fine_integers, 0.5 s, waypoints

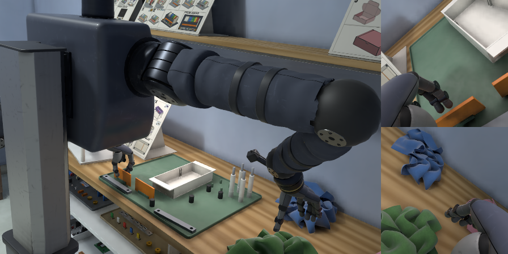R 359 -403 152, 0 0 -100, 98 -19 0, 96, tips 15 -12 123, 21 106 124, 4 106 125, -13 107 122, -28 104 102. L 353 270 46, 0 0 -100, -100 7 0, 29, tips 15 -25 124, 23 -68 126, 6 -69 125, -10 -40 66, -21 -39 59. Base. Camera -450 -694 653, 74 60 -31, 65 -76 8
35916,-40304,15182,24279,19930,26,9600,1496,-1197,12309,2110,10565,12424,396,10618,12530,-1254,10668,12163,-2812,10436,10222,35293,26992,4640,21449,-22949,-79,2882,1506,-2458,12437,2346,-6772,12560,605,-6907,12521,-952,-4030,6618,-2098,-3927,5948,0,0,0

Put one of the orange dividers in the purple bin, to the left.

35925,-40309,15176,24279,19930,25,9600,1493,-1193,12310,2112,10562,12425,393,10616,12531,-1256,10666,12164,-2814,10435,10224,35306,26972,3373,21458,-22945,-74,1767,1508,-2861,12439,2344,-6368,12560,603,-6430,12521,-1052,-4030,6618,-2098,-3827,5948,2,7,-3
